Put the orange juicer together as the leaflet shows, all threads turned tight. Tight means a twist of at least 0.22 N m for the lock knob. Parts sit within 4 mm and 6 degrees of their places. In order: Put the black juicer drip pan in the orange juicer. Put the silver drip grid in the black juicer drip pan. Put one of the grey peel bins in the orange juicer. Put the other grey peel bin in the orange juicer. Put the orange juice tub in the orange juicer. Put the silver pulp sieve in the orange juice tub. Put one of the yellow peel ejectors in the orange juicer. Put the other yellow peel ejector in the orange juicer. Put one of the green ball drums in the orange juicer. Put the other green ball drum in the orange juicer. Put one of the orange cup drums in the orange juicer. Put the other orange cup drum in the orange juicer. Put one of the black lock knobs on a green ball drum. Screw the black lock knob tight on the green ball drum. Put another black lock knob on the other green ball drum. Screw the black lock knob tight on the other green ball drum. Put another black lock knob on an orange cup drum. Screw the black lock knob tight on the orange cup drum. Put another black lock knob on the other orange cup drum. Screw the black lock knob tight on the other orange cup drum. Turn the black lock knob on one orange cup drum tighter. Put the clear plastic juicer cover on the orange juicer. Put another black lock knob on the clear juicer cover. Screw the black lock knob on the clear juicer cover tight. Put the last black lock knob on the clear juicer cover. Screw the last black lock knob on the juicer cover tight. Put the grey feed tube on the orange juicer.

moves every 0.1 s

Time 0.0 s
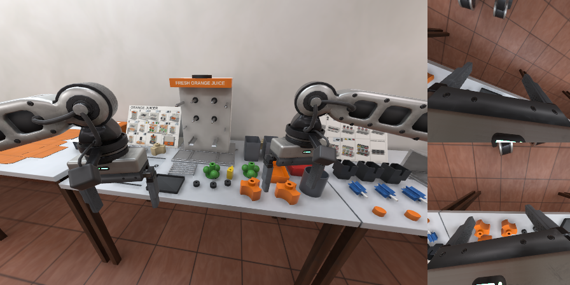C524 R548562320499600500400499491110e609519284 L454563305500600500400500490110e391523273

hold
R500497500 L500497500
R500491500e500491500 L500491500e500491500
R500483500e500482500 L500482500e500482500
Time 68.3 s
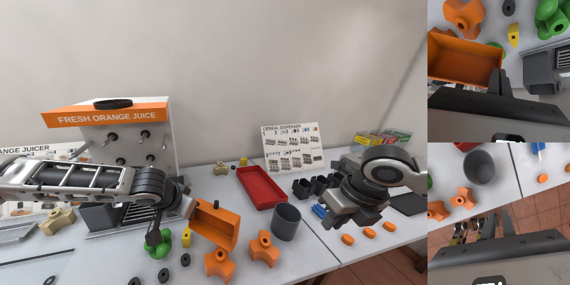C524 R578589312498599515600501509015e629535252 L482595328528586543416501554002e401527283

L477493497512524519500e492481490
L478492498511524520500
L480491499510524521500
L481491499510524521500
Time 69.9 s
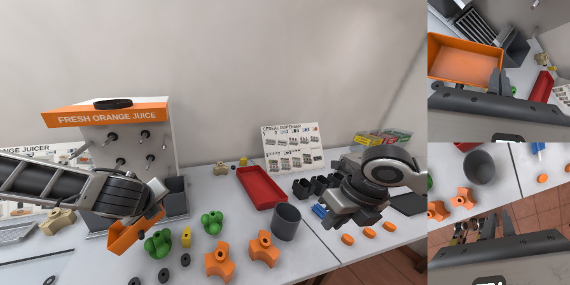C524 R578589312498599515600501509015e629535252 L457587330493577564572460556002e399512277

L493511504501518522500e501514507
L492512505501517521500e501513506
L492512506500515520500e501514506
L491513509500512516500e502513505
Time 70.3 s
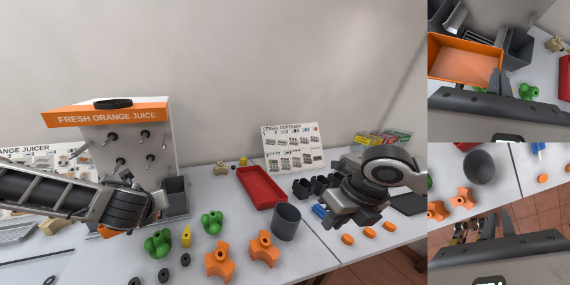C524 R578589312498599515600501509015e629535252 L453593333485572567595490531002e400518279

L491513511500508510500e500513503
L494509507500504505500e496512500
L498503503500501502500e495509499
L500500500
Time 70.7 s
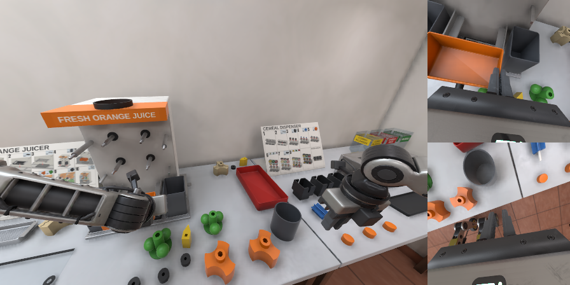C524 R578588312498599515600501509015e629535252 L450597336484571569597499524002e399523280

hold
hold
L498502506
L496505512500501501500
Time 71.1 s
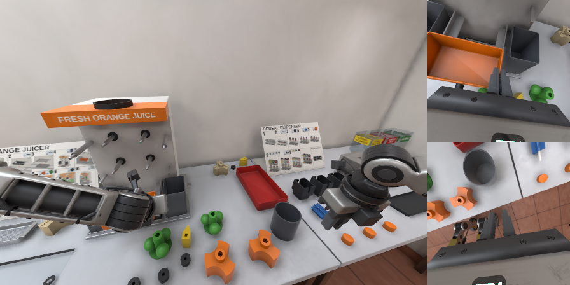C524 R578588312498599515600501509015e629535252 L450597337483571569597500524002e399523280

L496505515
L496502515
L496501516
L496501517
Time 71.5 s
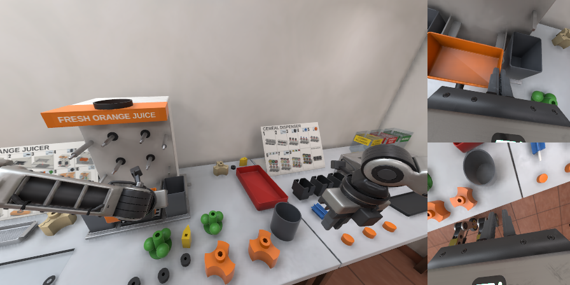C524 R578588312498599515600501509015e629535252 L448599344484571569597500523002e400524281

L495500520
L495499523
L494500524
L494500523
